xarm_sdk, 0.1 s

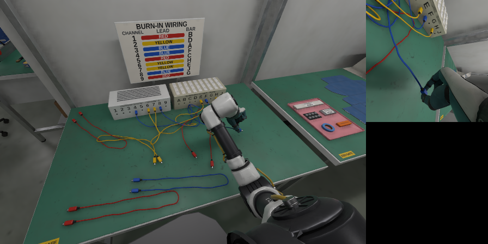R 389 -472 915, -44 -35 -83, 77 -63 -14, 1, tips 15 35 123, 16 58 124, 6 45 63, -10 43 56, -22 41 51. Base. Head -25 44. Camera 87 -39 1435, 62 -30 -73, -42 -91 2
arm.set_servo_cartesian([388.7, -471.6, 914.7, -170.5, 32.7, 55.9])
arm.set_gripper_position(9)
arm.move_thumb(15.2, 35.4, 123.4)
arm.move_index(16.1, 57.8, 124.3)
arm.move_middle(6.4, 45.0, 63.2)
arm.move_ring(-9.8, 42.9, 55.9)
arm.move_little(-22.1, 41.5, 51.3)
base.move(0.0, 0.0, 0.0)
head.move(-25.0, 44.1)

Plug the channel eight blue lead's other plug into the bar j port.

arm.set_servo_cartesian([412.5, -477.3, 920.8, -162.4, 29.4, 77.1])
arm.set_gripper_position(0)
arm.move_thumb(18.2, 57.4, 114.4)
arm.move_index(20.1, 36.8, 114.3)
arm.move_middle(6.4, 45.0, 63.1)
arm.move_ring(-9.8, 43.0, 55.5)
arm.move_little(-21.5, 41.5, 52.2)
base.move(0.0, 0.1, 0.0)
head.move(-24.9, 44.1)
